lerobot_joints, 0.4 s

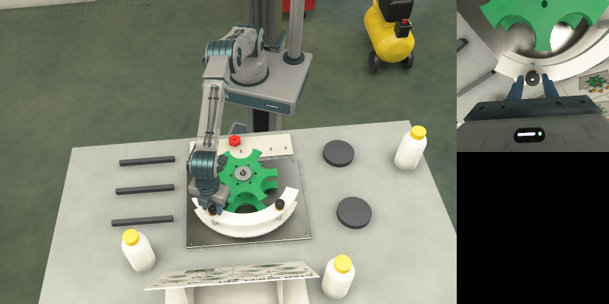R joints -6 54 7 55 -6 72 -165, 724 107 126, 0 0 -100, 6 100 0, 38. Torso joints 551. Base. Camera 1306 450 1259, -56 -26 -79, -34 94 -7
{"j1.pos": -6.1, "j2.pos": 53.8, "j3.pos": 6.9, "j4.pos": 54.6, "j5.pos": -5.9, "j6.pos": 71.9, "j7.pos": -164.5, "grip.pos": 35, "t1.pos": 550.8, "forward.pos": 0.0, "left.pos": 0.0, "turn_left.pos": 0.0}

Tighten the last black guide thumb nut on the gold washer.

{"j1.pos": -6.1, "j2.pos": 53.7, "j3.pos": 6.7, "j4.pos": 54.8, "j5.pos": -5.8, "j6.pos": 71.8, "j7.pos": -164.1, "grip.pos": 0, "t1.pos": 550.8, "forward.pos": 0.1, "left.pos": 0.0, "turn_left.pos": 0.0}
